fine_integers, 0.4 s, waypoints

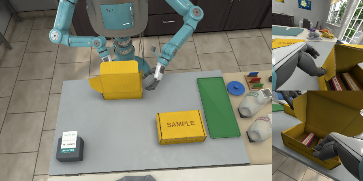R 450 -22 848, 2 38 -92, 100 -1 1, 0, tips 16 40 124, 21 51 126, 5 52 124. L 584 144 925, 10 -76 -64, -99 -12 0, 53, tips 15 -14 124, 21 -82 125, 4 -83 126. Base. Camera 1286 114 1950, -54 -2 -84, 4 100 -5
45035,-2223,84799,-20185,-20034,-4177,0,1590,4046,12375,2105,5142,12557,511,5187,12378,58396,14369,92510,18214,-16132,8512,5296,1470,-1448,12435,2109,-8222,12542,383,-8266,12556,0,0,0

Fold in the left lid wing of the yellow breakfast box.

44879,-2245,83600,-20222,-20014,-3944,0,2058,7752,10228,1847,2427,11046,505,4146,11761,58995,11287,93504,18200,-16124,8491,3964,1500,-1964,12431,2108,-7551,12543,386,-7425,12561,-1,-10,1
